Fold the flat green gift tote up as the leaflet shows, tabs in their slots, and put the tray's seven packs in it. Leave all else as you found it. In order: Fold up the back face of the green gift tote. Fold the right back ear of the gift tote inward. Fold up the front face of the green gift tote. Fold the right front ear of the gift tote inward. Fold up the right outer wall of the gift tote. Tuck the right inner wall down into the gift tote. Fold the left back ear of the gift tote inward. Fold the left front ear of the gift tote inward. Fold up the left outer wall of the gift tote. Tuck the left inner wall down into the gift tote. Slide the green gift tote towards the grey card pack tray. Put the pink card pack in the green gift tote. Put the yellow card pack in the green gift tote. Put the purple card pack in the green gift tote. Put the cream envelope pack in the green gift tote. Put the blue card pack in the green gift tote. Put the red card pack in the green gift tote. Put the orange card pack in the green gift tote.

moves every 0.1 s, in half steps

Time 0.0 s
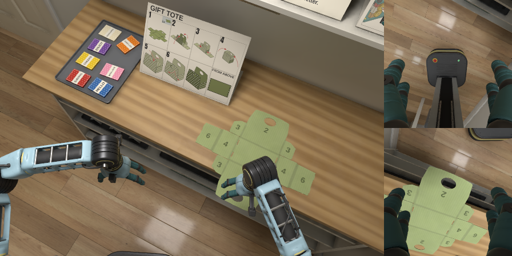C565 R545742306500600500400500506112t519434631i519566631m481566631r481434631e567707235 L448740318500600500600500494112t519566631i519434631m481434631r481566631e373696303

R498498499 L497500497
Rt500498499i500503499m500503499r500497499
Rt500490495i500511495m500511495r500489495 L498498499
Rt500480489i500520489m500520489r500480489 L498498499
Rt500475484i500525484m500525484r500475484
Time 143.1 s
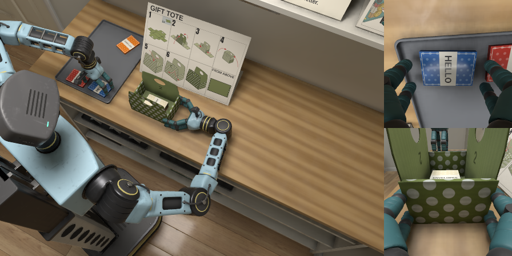C565 R485776395412517544545500590103t519442632i519561631m481560632r481442632e504757301 L405776427499600500414499551096t518556631i519444631m481444631r481556631e331703429

L498552499m500505500e503530505
Lt500495500i500505500
L497506500t500496500i500504500m500504500r500496500
Lt500499500i500501500r500496500
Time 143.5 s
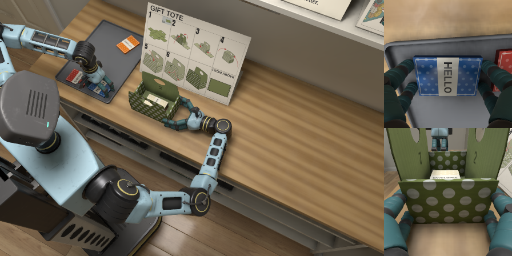C565 R485776395412517544545500590103t519442632i519561631m481560632r481442632e504757301 L405780427500600500414500551087t518551631i519448631m481447631r481553631e331707430

Rm499462502r499536501 Lt500497501i500506501m500506501
L500498500t500492501i500514501m500513501r500489501
L500478500t500488501i500521501m500520501r500483501
L500452500t500487500
L498432499r500484501
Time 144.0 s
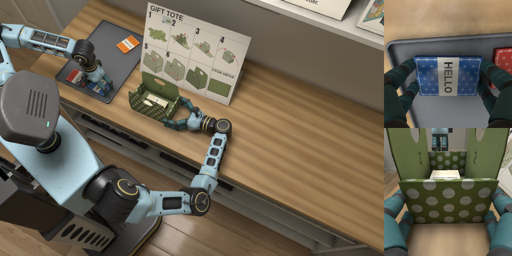C565 R485776396412517544545500590103t519442632i519561631m481560632r481442632e504757301 L405777427500600500414500551083t518550631i519450631m481450631r481550631e330706429

L500428497
L500448497
Lt500489501i500517501m500516501r500485501
Lt500490501i500516501m500515501r500486501
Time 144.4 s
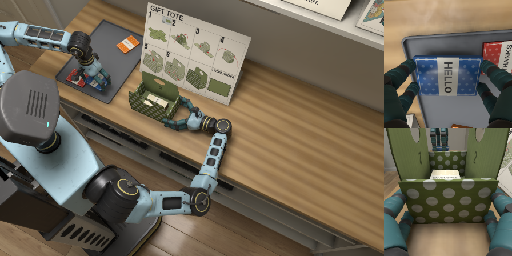C565 R485776395412517544545500590103t519442632i519561631m481560632r481442632e504757301 L405768427500600500414500551083t518550631i519450631m481450631r481550631e329705428

Lm500514501r500487501
Lm500515501
Lt500488500i500518500m500517500r500485501
L517484496i500519500r500484501
L549458492t500488501
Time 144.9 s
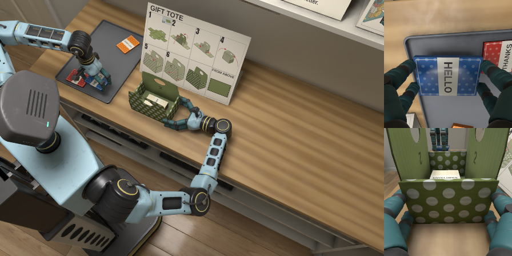C565 R485776395412517544545500589103t519442632i519561631m481560632r481442632e504757301 L406766427500600500414500551083t518550631i519450631m481450631r481550631e330705429

L588446487500496500500i500518500
L619452479500488500500t500490501i500516501m500515501r500486501
L630470470500484500500m500514501
L625486460t500488500i500517500m500516500r500485501
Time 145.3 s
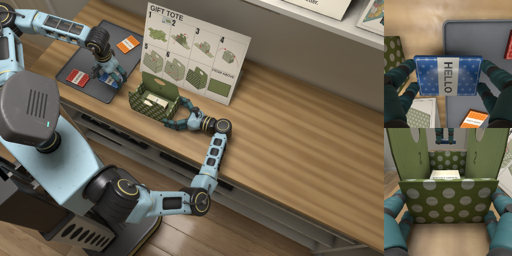C565 R485776395412517544545500590103t519442632i519561631m481560632r481442632e504757301 L425759423498600500411499546084t518550631i519450631m481450631r481550631e348696435

L613494453t500488501i500518500m500517500r500484501e625462506
L607498448e621432483
L604500445e625410460
L604498442e624408444
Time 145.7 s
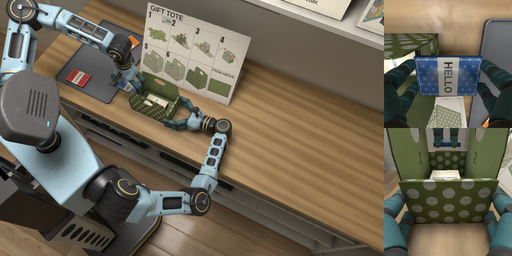C565 R485776395412517544545500590103t519442632i519561631m481560632r481442632e504757301 L444759415498600500411498545083t518550631i519450631m481450631r481550631e371686433

L601498442e618432438
L601498442e611458440
L591508447e597480447
L572526457e581496456
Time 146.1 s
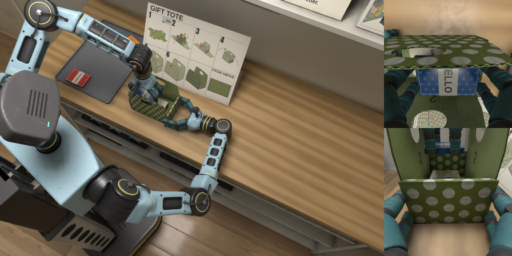C565 R485776395412517544545500590103t519442632i519561631m481560632r481442632e504757301 L461759405498600500410498544083t518550631i519450631m481450631r481550631e391676423

L546546471e560508470
L522566487e543514482
L507562498t500494501i500509501m500508501r500492501e528512490
L500542500t500501500i500499500m500499500r500501500
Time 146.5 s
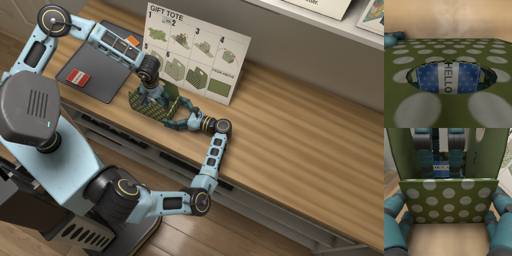C565 R485776395412517544545500590103t519442632i519561631m481560632r481442632e504757301 L465769403499600500410499545084t518551631i519450631m481450631r481551631e400678419

L497518500500500497500t500502500i500498500m500498500r500502500
Lt500504500i500496500m500496500r500504500
L497500500t500507500i500493500m500493500r500507500
hold
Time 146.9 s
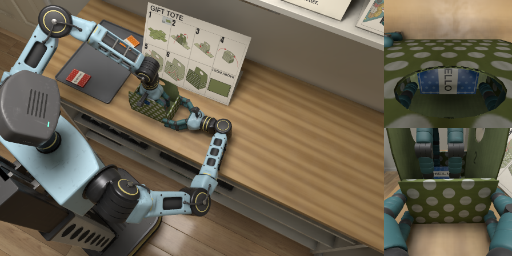C565 R485776395412517544545500590103t519442632i519561631m481560632r481442632e504757301 L465771403500600500410500544095t518556631i519445631m481445631r481556631e400678418

Lr500503500
Lt500501500
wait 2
L497478500
L496438502
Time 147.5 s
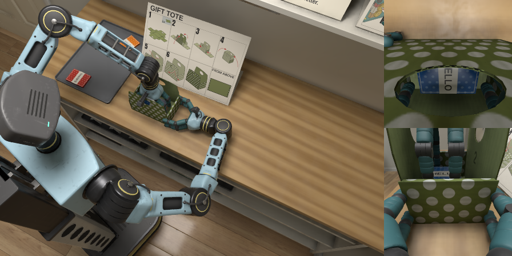C565 R485776395412517544545500590103t519442632i519561631m481560632r481442632e504757301 L465770403500600500410500545100t518558631i519442631m481442631r481558631e400678418

L473422513
L434436536
L396466555r500501500
L371486568
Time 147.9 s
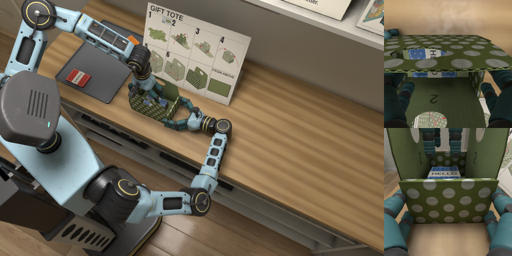C565 R485776395412517544545500590103t519442632i519561631m481560632r481442632e504757301 L457759407501600500410500545100t518558631i519442631m481442631r481558631e388672421

L360496572
L358500575
Rr499536501 L356502571i500499500m500499500e343542533
Rm499462502r499536501 L354508564e331584535
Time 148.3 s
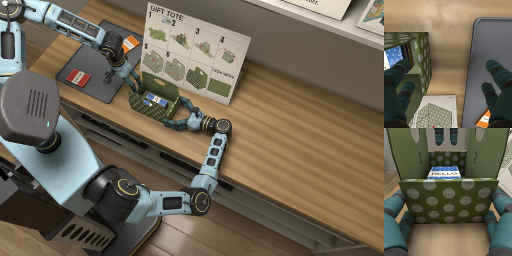C565 R485776395412517544545500590103t519442632i519561631m481560632r481442632e504757301 L434759420501600500411501545100t518558631i519442631m481442631r481559631e363673427

Rm499462502r499536501 L352514557e323622526
Rm499462502r499536501 L350520550e324650503
Rm499462502r499536501 L349524546t500501500e335662473
Rm499462502r499536501 L346526543e346656442
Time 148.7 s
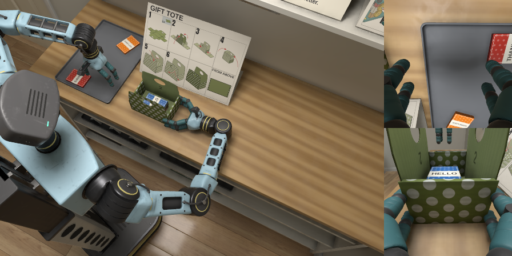C565 R485776395412517544545500590103t519442632i519561631m481560632r481442632e504757301 L409761429502600499411502545101t518558631i519441631m481441631r481559631e332697429

Rm499462502r499536501 L346528543502498504500e368640414
Rm499462502r499536501 L344528542e388616394
Rm499462502r499536501 L372522531e419578405
Rm499462502r499536501 L418514518e456538441
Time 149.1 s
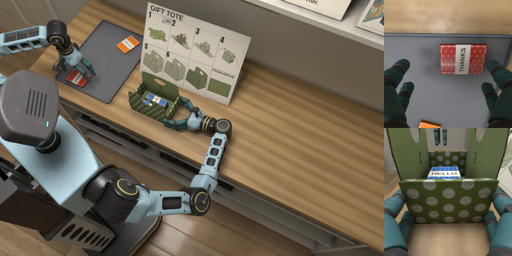C565 R485776395412517544545500590103t519442632i519561631m481560632r481442632e504757301 L384766436502600499410502545102t518559631i519441631m481441631r481559631e311719412

Rm499462502r499536501
Rm499462502r499536501 L490502502502498504500
Rm499462502r499536501
Rm499462502r499536501
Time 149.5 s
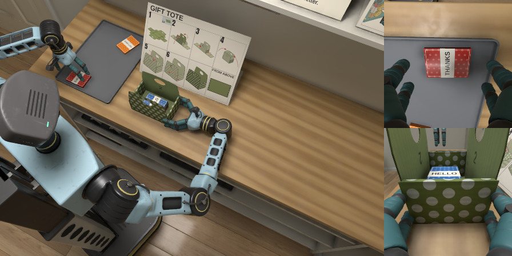C565 R485776395412517544545500590103t519442632i519561631m481560632r481442632e504757301 L379766438501600500410500544102t518559631i519441631m481441631r481559631e309720409

Ri499452501m499462502r499536501 L500504497
L501530498
L502560501
L502576501500498500500
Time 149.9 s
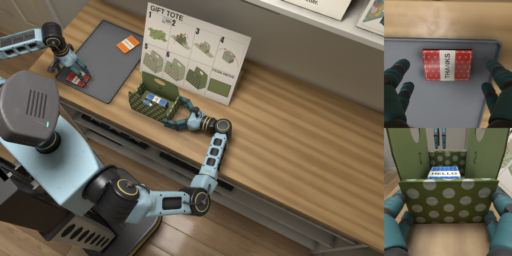C565 R485776395412517544545500590103t519442632i519561631m481560632r481442632e504757301 L379771438500600500410500544102t518559631i519441631m481441631r481559631e309720409

L500572500
L500548497
hold
hold
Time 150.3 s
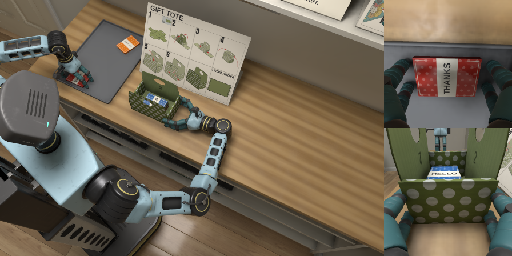C565 R485776395412517544545500590103t519442632i519561631m481560632r481442632e504757301 L379780438500600500410500543102t518559631i519441631m481441631r481559631e309719409

Lt500494500i500506500m500505500r500495500
L498502499t500496501i500502501m500502501r500498501
Lt500493501i500510502m500510502r500490502
Lt500489501i500517502m500518502r500482502
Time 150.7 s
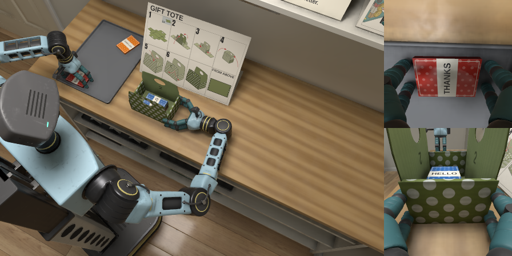C565 R485776395412517544545500590103t519442632i519561631m481560632r481442632e504757301 L379780438500600500410500543097t518556631i519443632m481442632r481558632e309719409

Lt500487502i500520502m500520502r500479502
Lt500490501i500518501m500518501
Lt500490500i500517500m500516500r500483500
hold
L498500499
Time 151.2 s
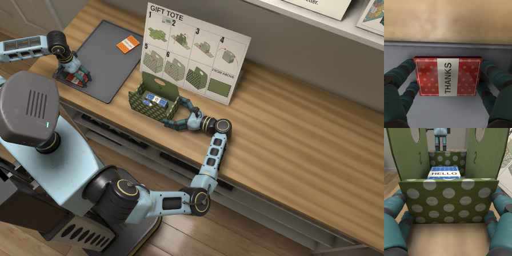C565 R485776395412517544545500589103t519442632i519561631m481560632r481442632e504757301 L379780438500600500410500543084t518550632i519450632m481450632r481550632e309719409

L500480500
L500454500
L501432498
L500428497
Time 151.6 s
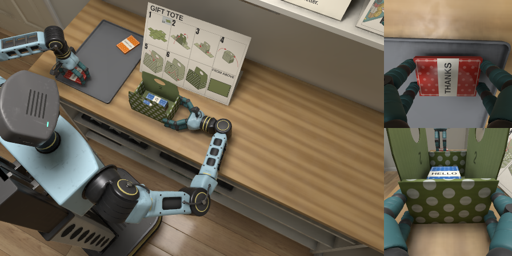C565 R485776395412517544545500590103t519442632i519561631m481560632r481442632e504757301 L380772438500600500410500543084t518550631i519450632m481450632r481550632e309719409

L500448497
hold
hold
hold
hold
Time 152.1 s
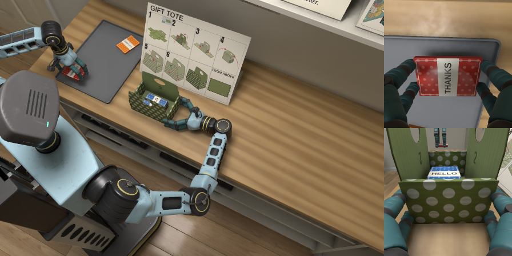C565 R485776395412517544545500590103t519442632i519561631m481560632r481442632e504757301 L379768438500600500410500543084t518550631i519450632m481450632r481550632e309719409

L540470487
L583446475
L622442464500502500500
L639460457
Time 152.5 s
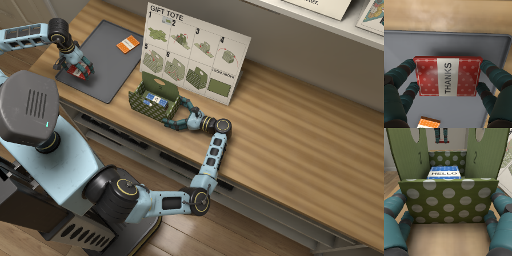C565 R485776396412517544545500590103t519442632i519561631m481560632r481442632e504757301 L390761435500600500410500543084t518550631i519450632m481450632r481550632e316712419

L647480453e629414589
Ri499452500m499463502r499536501 L650492450498502499500
L648498449
L645498446500502497500
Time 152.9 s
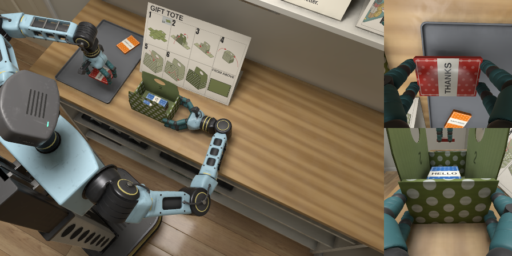C565 R485776396412517544545500590103t519442632i519561631m481560632r481442632e504757301 L415759428498600500410499544084t518550631i519450632m481450632r481550632e340698433

L637500444
L628500439e644452506
L621500438e642418478
L616498437e640400452
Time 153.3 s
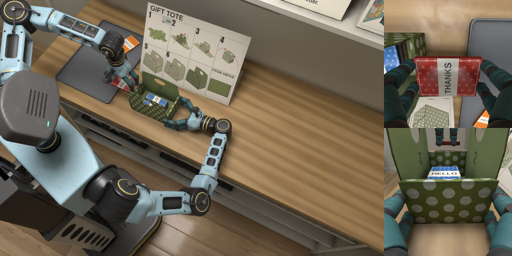C565 R485776396412517544545500590103t519442632i519561631m481560632r481442632e504757301 L438759418498600500410499544084t518550631i519450632m481450632r481550632e365689435

L615498438e635408437
L612498439e627436433
L605504441e618466438
L593516446e603488446
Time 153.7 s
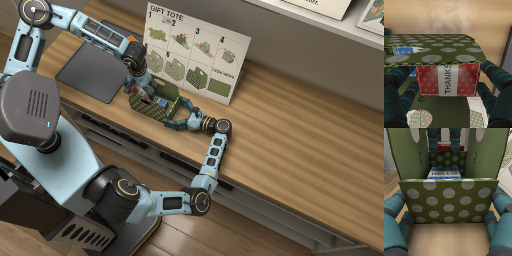C565 R485776395412517544545500590103t519442632i519561631m481560632r481442632e504757301 L457759408498600500410499544084t518550631i519450632m481450632r481550632e388677424

L563542462e578504459
L534560479t500493501i500512501m500512501r500489501e555512474
L509552492t500498500i500504500m500504500r500496500
L501528498t500501500i500499500m500499500r500501500
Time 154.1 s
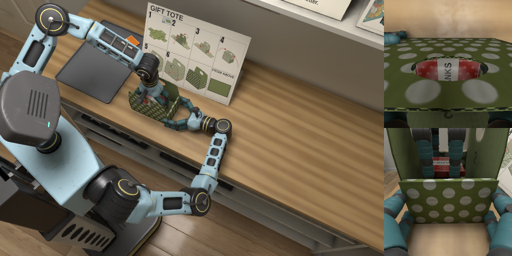C565 R485776395412517544545500590103t519442632i519561631m481560632r481442632e504757301 L465767403499600500410499544084t518550631i519450632m481450632r481550632e399677419

Lt500503500i500497500m500497500r500503500
Lt500505500i500495500m500495500r500505500
Lt500507500i500493500m500493500r500506500
Lt500505500i500496500m500496500
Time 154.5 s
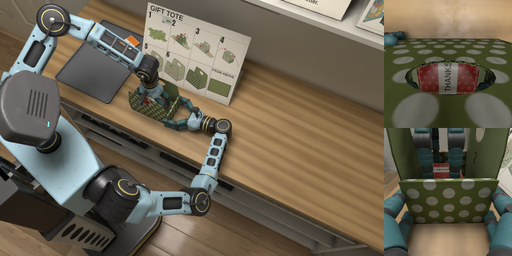C565 R485776395412517544545500590103t519442632i519561631m481560632r481442632e504757301 L465768403500600500410500544094t518555631i519445632m481445632r481555632e399678419

Lm500497499
Li500499499r500501499
hold
L497494500
L492464503
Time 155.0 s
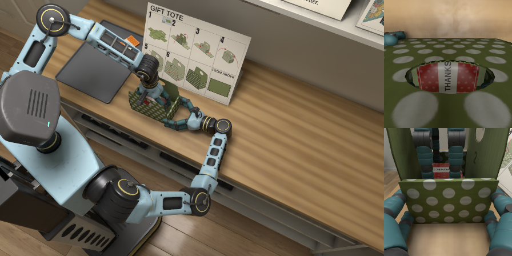C565 R485776395412517544545500590103t519442632i519561631m481560632r481442632e504757301 L465768403500600500410500544100t518558631i519442631m481442631r481558631e399678419

L478436510
L441438531
L401462552
L371486568
